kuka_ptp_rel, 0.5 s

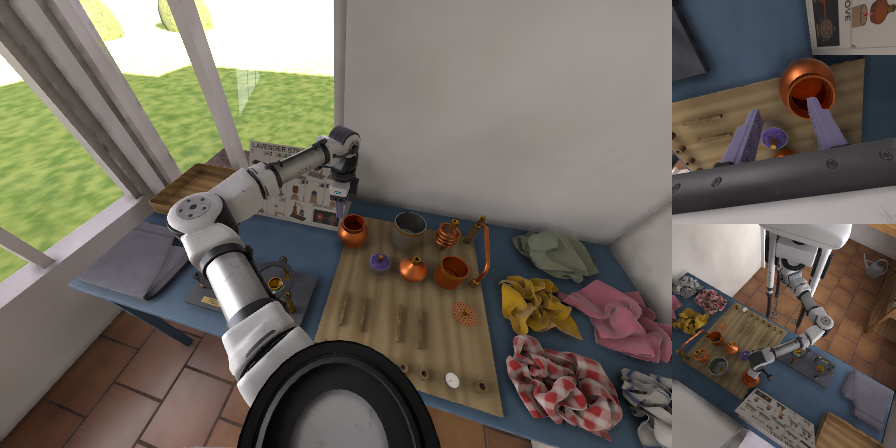R joints -47 93 87 94 -93 -93 57, 779 -5 203, 0 0 -100, 97 -25 0, 51. Torso joints 670. Base. Camera 249 2 701, 68 2 -74, 3 -100 0

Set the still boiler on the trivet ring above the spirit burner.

PTP_REL {A1 7.38, A2 -4.38, A3 4.28, A4 -7.20, A5 4.20, A6 4.09, A7 -0.64}
GRIP(104.3)
SET_torso({t1 0.8})
